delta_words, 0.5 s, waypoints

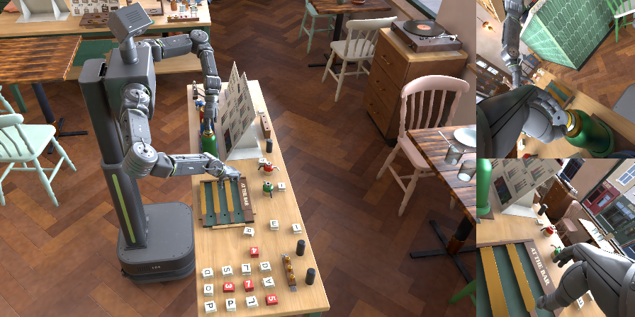R -46 1162 1158, 0 100 1, 80 -1 60, 62, tips 13 2 105, 20 77 105, 5 77 105, -8 34 55, -18 33 50. L -147 1100 1472, 0 100 -3, 9 3 100, 22, tips 13 -22 104, 20 -57 105, 5 -56 105, -9 -35 47, -18 -35 43. Base. Camera 1312, 0 66 75, 100 1 0

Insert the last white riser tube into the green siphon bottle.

R right 53 down 16 away 25 cw 7 close 10t500509500i500495500m500495500r500500499l500500499 L right 0 open 4t500502500i500498500m500498500r500500500l500500500 B500500500
